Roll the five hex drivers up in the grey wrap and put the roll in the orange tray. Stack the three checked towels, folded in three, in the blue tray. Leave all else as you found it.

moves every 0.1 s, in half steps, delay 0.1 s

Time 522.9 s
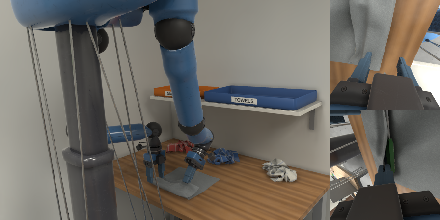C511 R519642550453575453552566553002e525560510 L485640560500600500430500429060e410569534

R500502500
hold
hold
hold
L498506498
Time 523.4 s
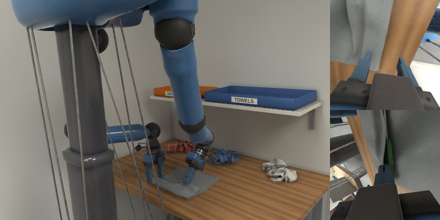C511 R519642550454575452552567553002e525560511 L485640559500600500430500429060e410569534

L495514497
L495516495
L499514496
R502500502 L502510500
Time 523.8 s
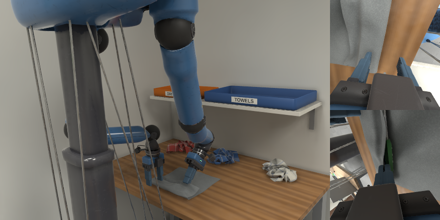C511 R519642550454575452552567553002e525560511 L484643558500600500430500429060e410569534

R503500503 L503506503
R505498505 L506502507
R508500507 L508500510
R510500510502500500500 L510500510
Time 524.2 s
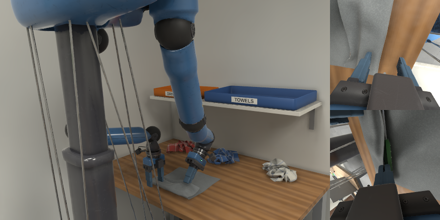C511 R520642551454575452552567553002e526559512 L485645559500600500430500429060e411569534

R511500512503500497500 L510500510
R511502512503500497500 L510500510
R511502512503500497500 L511500512
R511502512503500495500 L511500512
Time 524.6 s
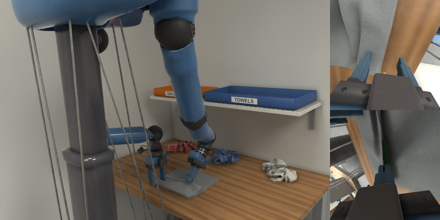C511 R522642553455576454553565555002e527558514 L487645562500600500430500429060e414570535

R510502510 L508500510
R510502508503500497500 L508500508
R508502507503500497500 L506500507
L503500503
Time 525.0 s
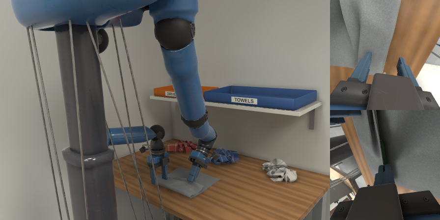C511 R525643556457579456555562556002e528556516 L490644564500600500430500429060e417570535

R500500502
hold
hold
hold
R500498500500500500514
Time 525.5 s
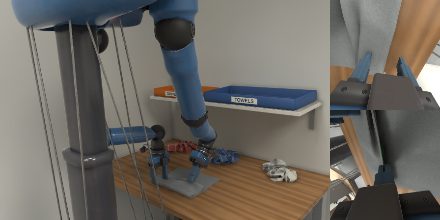C511 R525643556457579456555561556002e528556516 L490645564500600500430500429060e417571535

hold
R500500498
hold
R500500500
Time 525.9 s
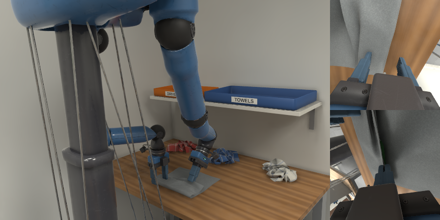C511 R525643556457579456555561556004e528556516 L490645564500600500430500429060e417571535

hold
hold
R500498500
R502498502502500500500
R506494507505500495500
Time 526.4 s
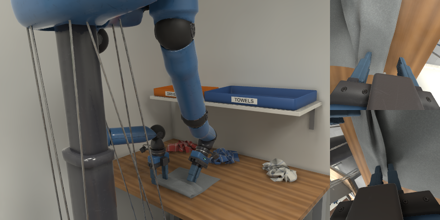C511 R525643556457579456555561556016e528556516 L490645564500600500430500429060e417571535

R508490510512500489514
R510488510517500484500
R510490508520500479529
R506492507523500476500
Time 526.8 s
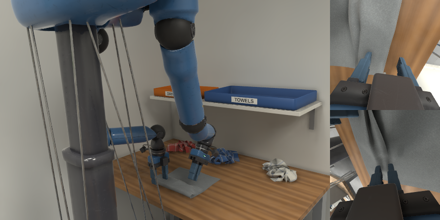C511 R527641558465587465561550562027e524563506 L490644564500600500430500429060e417571535

R500494502525500476526
R498498498525500476500
R495502495525500476500
R494506493525500476500
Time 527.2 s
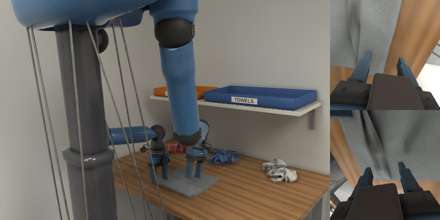C511 R527640558481596480567528569060e519568494 L490645564500600500430500429060e417571535

R494508493524500478500
R495510495519500484500
R498514498513500487500
R498516500
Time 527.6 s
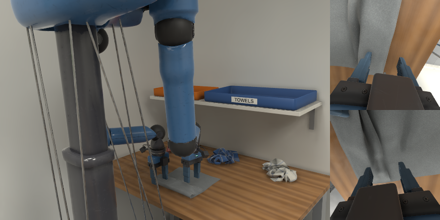C511 R526642557497600497570504571060e514571481 L490644564500600500430500429060e417571535

R500514498502500498500
hold
hold
hold
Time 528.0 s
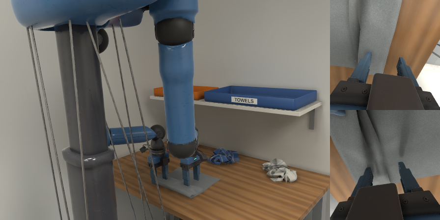C511 R526644557501600500570500571060e514572479 L490645564500600500430500429060e417571535

hold
hold
R498500498 L497500497
R495500495 L495500495
R492500492 L492502492
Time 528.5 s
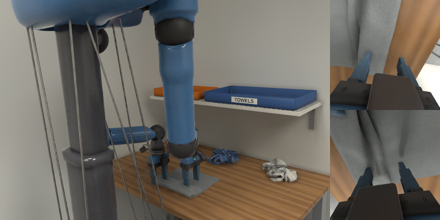C511 R526644556500600500570500571060e513572479 L489645564500600500430500429060e417570535

R490500490 L489500488
R490500490 L489500488
R490500490 L489502488
R492500492 L489500488
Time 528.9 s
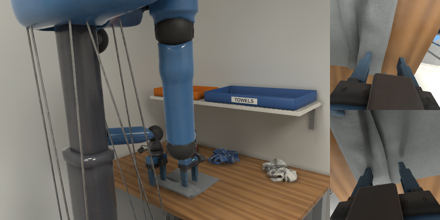C511 R524644554501600500570500571060e513572477 L487645562500600500430500429060e414570535

R492500492 L490500490
R492500492 L492500492
R494500493 L494500491
hold
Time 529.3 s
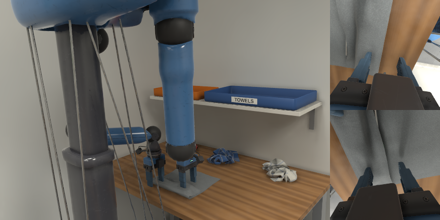C511 R522644552501600500570500571060e512572474 L485645559500600500430500429060e411569534

hold
hold
hold
hold
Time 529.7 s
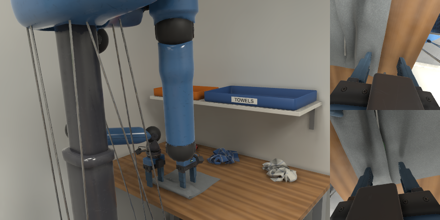C511 R522644552500600500570500571060e512572474 L485645559500600500430500429060e411569534

hold
R500492502497500503500 L500492502497500503500
R500484502493500508497 L501484504493500506497
R503484503488500513500 L506482507490500508500
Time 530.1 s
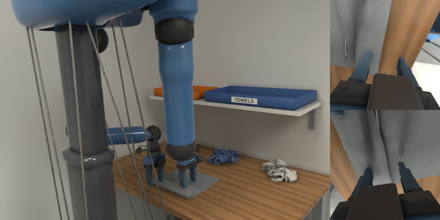C511 R522643552499600498570502571060e513572475 L485643559498600498430498429060e411569534

R505488505485500514494 L513482512487500513494
R505490505483500516500 L521486520485500516500
R505492505483500516491 L526490527482500518495
R505494505481500516500 L529492530482500518500
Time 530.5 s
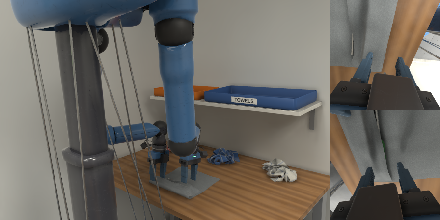C511 R523641553487598487569518570051e514571482 L488640563488599488431483430051e421571536

R505496503482500518497 L532492532482500518500
R503498503483500518500 L530496532482500518500
R502500502481500516500 L529500530482500518495
R500504500481500516500 L526506527482500518500
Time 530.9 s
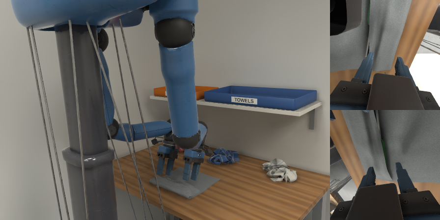C511 R524640554474593474565537566048e518569493 L495639570474593474435463434046e439572545

R500508500483500516496 L524510525483500518500
R500508498483500516500 L518512518485500516500
R497508497485500514500 L510512510485500514500
R495510495490500510500 L502512502490500508500
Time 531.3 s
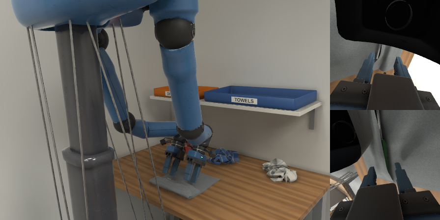C511 R523642554463585462559553560044e523564504 L500642574462584462441446440046e455569555

R492510492495500505500 L498510498495500505497
R490508490 L493508495498500502497
R490506490498500500500 L495506495
L497502497500500500497
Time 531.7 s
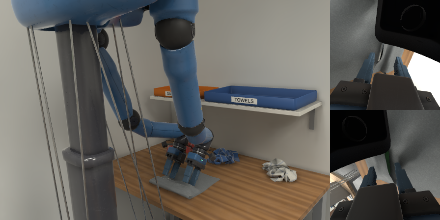C511 R522644552460582458557558558044e524562508 L499644574459581458443442442046e460567559

L500500498
hold
hold
R500500500
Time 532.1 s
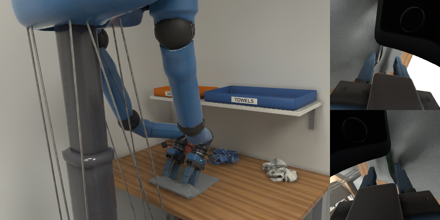C511 R521644552459581458557558558044e524562508 L499644574459581458443442442043e460567558

hold
hold
R498500498 L498500498
R497500497 L495500497
R494500493 L495500495
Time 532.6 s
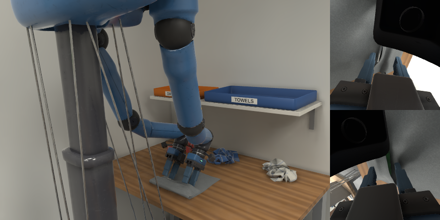C511 R521644552459581458557558558044e524562507 L499644574459581458443442442043e459568558

R492500492 L492500492
R492500492 L492498492
R492498492 L492498492
R492498492 L494500491
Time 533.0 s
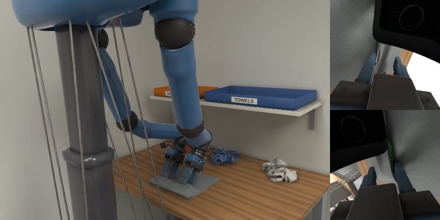C511 R520644550460581458557558558044e523563505 L497644572459581458443442442043e458568557

R492500492 L494500493
R494500493 L495500495
R497500497 L495500495
R498500498
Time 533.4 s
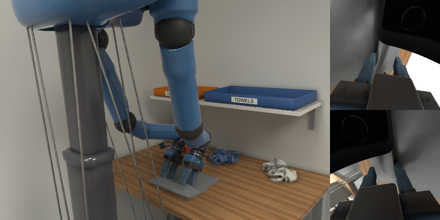C511 R518644549459581458557558558044e522564503 L496644571459581458443442442043e456569556

hold
hold
hold
R500494500
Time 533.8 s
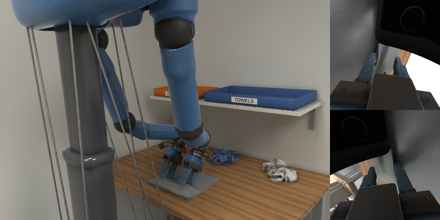C511 R518644549459581458557558558044e522565503 L496644570459581458443442442043e456569555

R500490502500500500496
R500490502
R500490500500500502490
R500492498
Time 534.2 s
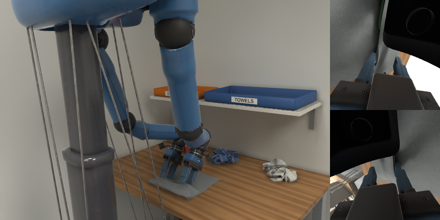C511 R518643549459581458557558558040e522565502 L496644570459581458443442442043e456569555

R500494498500500500490
R502498502
R505502505500500500490
R506506507
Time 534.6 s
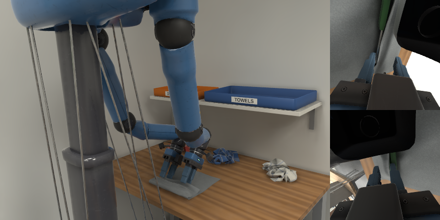C511 R518642549459581458557559558024e522565502 L496644570459581458443442442043e456569555

R506508507500500500486
R508506507
R508504507
R505504503
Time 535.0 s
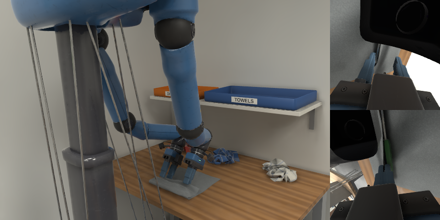C511 R520643551459581458557559558002e523563505 L496644570459581458443442442043e456569555

hold
hold
hold
hold
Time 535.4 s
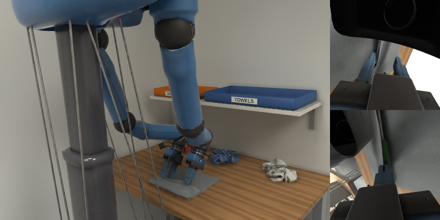C511 R520644551459581458557559558002e523563506 L496644570459581458443442442043e456569555

hold
hold
hold
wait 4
R500496502
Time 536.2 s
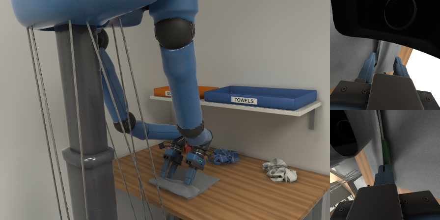C511 R520644551459581458557559558002e523563505 L496644570459581458443442442043e456569555

R500492502
R500488500
R500486500
R500486500
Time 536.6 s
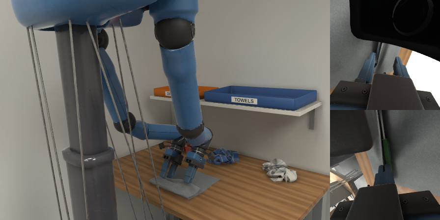C511 R520641551459581458557558558002e523564505 L496644570459581458443442442043e456569555

R500486500
R500488498
R500490500
hold
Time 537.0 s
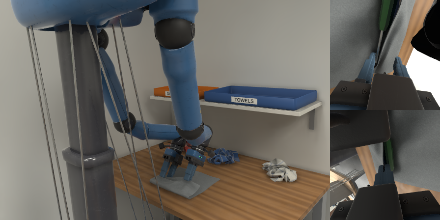C511 R520639551459581458557559558002e523564504 L496644570459581458443442442043e456569555

hold
hold
hold
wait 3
L500496500
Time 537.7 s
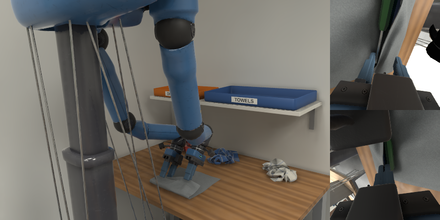C511 R520639551459581458557559558002e523564504 L496644570459581458443442442043e456569555

L500492500500500500497
L500492500
L498494498
hold
